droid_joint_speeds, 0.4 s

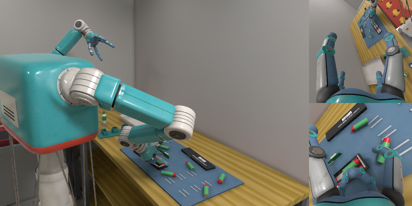R joints 54 47 -100 123 5 -93 -66, 395 -247 50, 69 -24 -68, -69 4 -72, 67, tips 0 -98 106, 43 0 123, 0 -17 79, -43 0 123. L joints 56 64 -5 89 -61 97 -142, 460 298 507, 14 -81 -57, -97 0 -25, 126, tips 0 73 123, 73 0 123, 0 -73 123, -73 0 123. Torso joints 522. Camera -359 -981 619, 67 69 -27, 72 -69 1

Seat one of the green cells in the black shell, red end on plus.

[-0.01, -0.05, -0.07, -0.10, -0.04, 0.05, 0.06, 0.47, 0.000, 0.000, 0.000, 0.000, 0.000, 0.000, 0.000, 0.000, 0.000, 0.000, 0.000, 0.000, 0.00, 0.00, 0.00, 0.00, 0.00, 0.00, 0.00, 0.00, 0.000, 0.000, 0.000, 0.000, 0.000, 0.000, 0.000, 0.000, 0.000, 0.000, 0.000, 0.000, -0.001]
